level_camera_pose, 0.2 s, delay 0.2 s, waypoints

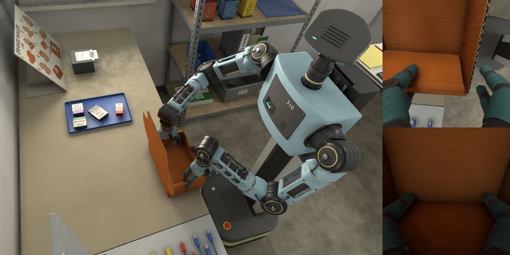R 10 1030 705, 0 100 3, -90 1 -44, 103, tips 19 -57 129, 19 63 128, -19 53 131, -19 -53 131. L 154 980 504, 0 100 -3, 89 1 46, 96, tips 19 60 131, 19 -52 133, -19 -60 131, -19 60 131. Base. Camera 1794, 10 78 62, 99 -13 0
R502758426500600503410501456103t500500500i500500500m500500500r500500500 L539745376500600497589501546096t500500500i500500500m500500500r500500500 B500500500

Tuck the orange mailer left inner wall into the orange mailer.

R503761426498600505409500458090t500504502i500492503r500501500 L539746375505600499588497547100i500495499 B500501500
